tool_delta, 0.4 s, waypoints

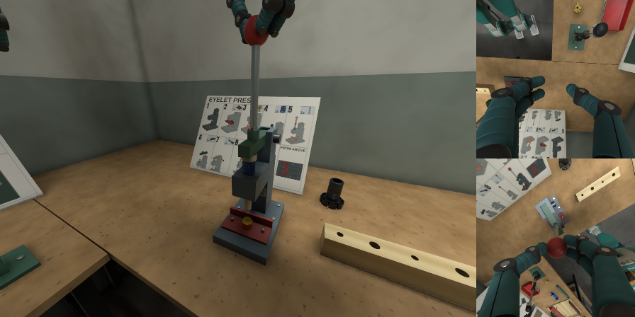R 25 -82 263, 1 100 0, 58 -1 -82, 25, tips 0 -21 145, 12 20 146, -12 22 146. L -278 -56 200, 2 100 1, -90 1 43, 33, tips 0 25 145, 12 -24 147, -12 -25 147. Base. Head 11 23. Camera 282, 0 39 92, 100 0 0

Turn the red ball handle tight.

R502502500499499607485t500519492i500487496m500483495 L500500500500500500501t500500500i500500500m500500500 B500500500
